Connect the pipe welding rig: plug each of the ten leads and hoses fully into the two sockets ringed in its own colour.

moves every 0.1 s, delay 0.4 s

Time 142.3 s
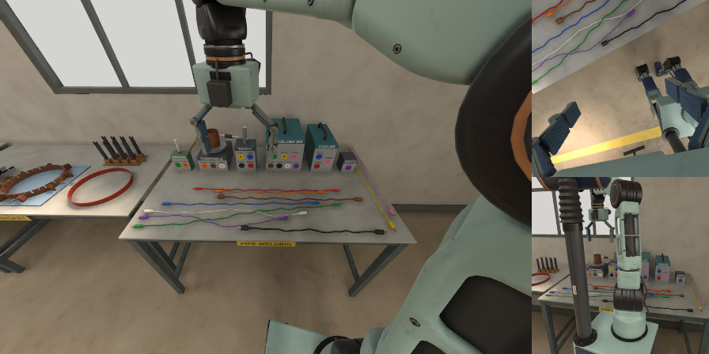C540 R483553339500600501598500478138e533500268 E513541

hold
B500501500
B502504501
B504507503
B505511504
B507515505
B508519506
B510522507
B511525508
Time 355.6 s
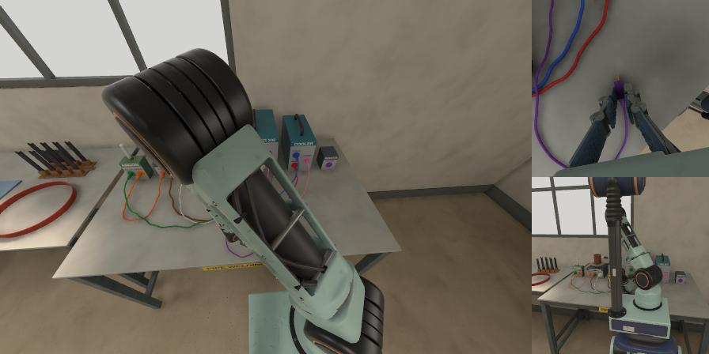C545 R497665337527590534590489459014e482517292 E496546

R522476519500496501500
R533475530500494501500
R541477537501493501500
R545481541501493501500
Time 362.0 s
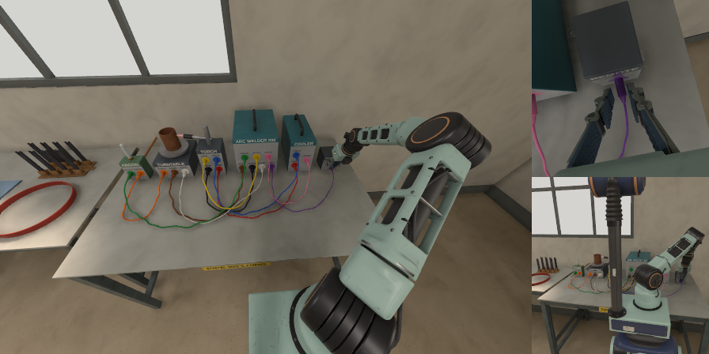C545 R589654429497590543600499510026e585547324 E496546

R503456458499500501532e496465456
R503455458
R502455460499500500540
R502459464
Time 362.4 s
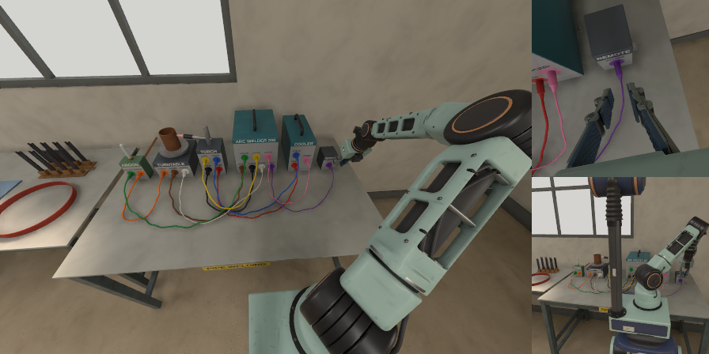C545 R590638414496590544599499510031e585533310 E496546

R502464468499499501522
R502475478
R501484486
R500493494
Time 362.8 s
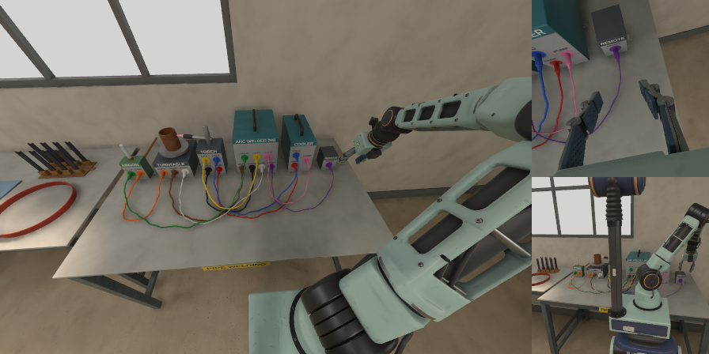C545 R591616395497590544600498509082e579515287 E496546

hold
hold
hold
hold
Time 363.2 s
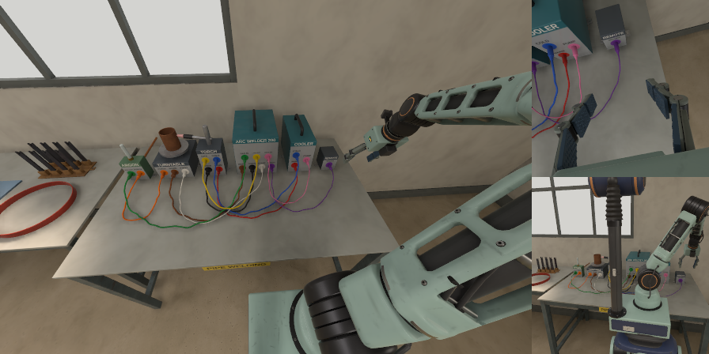C545 R591609388496590543599499510090e576511279 E496546

hold
hold
hold
hold
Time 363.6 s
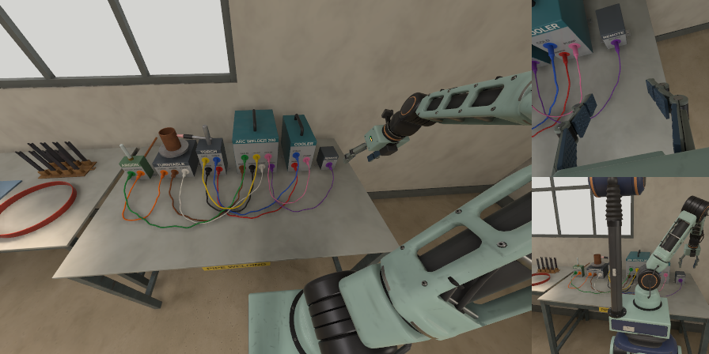C545 R591609388496590543599500510090e576511279 E496546

hold
hold
hold
hold
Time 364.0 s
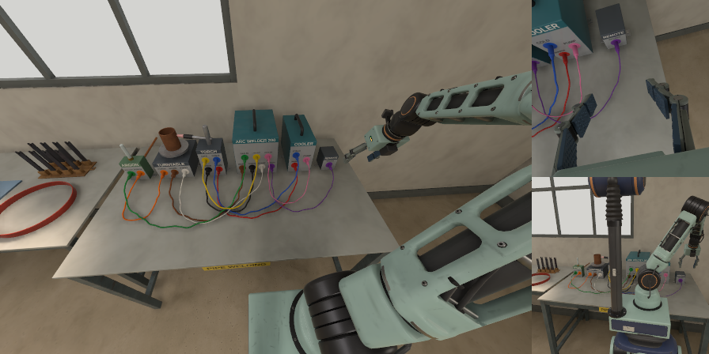C545 R591609388496590543599500510090e576511279 E496546

hold
hold
hold
hold
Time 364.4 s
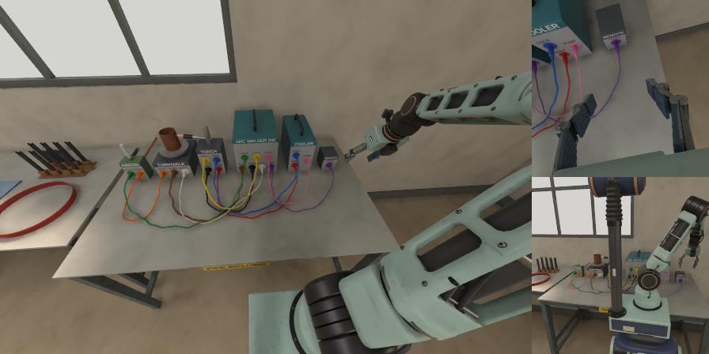C545 R591609388496590543599500510090e576511279 E496546

done
